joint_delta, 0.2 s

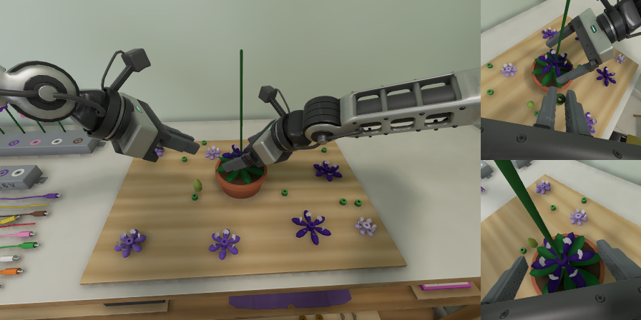R joints 101 47 -119 108 -114 22 31, 523 -99 115, 51 54 -67, 73 -68 0, 100. L joints 126 33 -133 112 -49 14 -22, 461 11 204, 28 -69 -67, -93 -38 0, 14. Torso joints 341. Base. Head -11 42. Camera 122 -16 460, 73 -14 -67, -19 -98 0

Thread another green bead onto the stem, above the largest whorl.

R522549481541526495454500 L520504526489517540506498 B500500500
